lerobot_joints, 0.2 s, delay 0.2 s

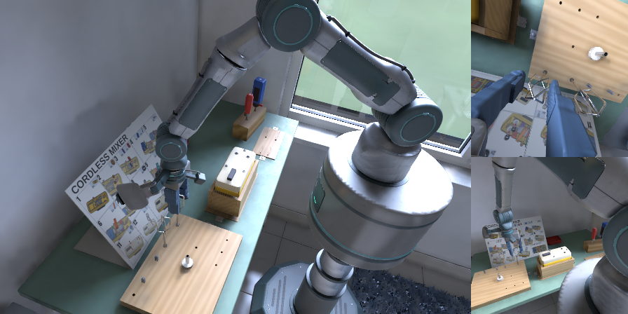R joints -18 53 97 0 30 26, 571 179 903, -1 0 -100, 13 99 0, 43. Torso joints 319. Base. Camera 351 767 1661, 8 -75 -66, -97 -20 10
{"j1.pos": -18.3, "j2.pos": 52.9, "j3.pos": 97.2, "j4.pos": 0.1, "j5.pos": 30.4, "j6.pos": 25.6, "grip.pos": 48, "t1.pos": 319.5, "forward.pos": 0.0, "left.pos": 0.0, "turn_left.pos": 0.0}

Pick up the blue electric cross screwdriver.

{"j1.pos": -18.6, "j2.pos": 52.9, "j3.pos": 97.3, "j4.pos": 0.0, "j5.pos": 30.3, "j6.pos": 26.0, "grip.pos": 51, "t1.pos": 319.5, "forward.pos": 0.0, "left.pos": 0.0, "turn_left.pos": 0.0}
